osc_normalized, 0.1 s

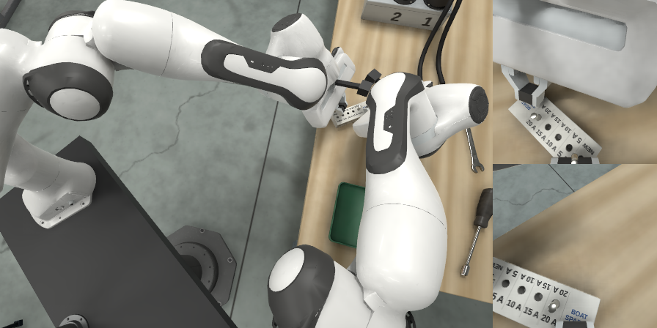R 843 -128 37, 3 58 -82, 100 -4 1, 0. L 774 -75 67, 19 -61 -77, -95 -30 0, 5. Camera 371 -215 756, 15 28 -95, 73 -68 -8

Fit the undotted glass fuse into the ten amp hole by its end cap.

[0.000, 0.000, 0.000, 0.000, 0.000, 0.000, 0.99, 0.038, -0.016, -0.003, 0.000, 0.000, 0.000, 0.88]
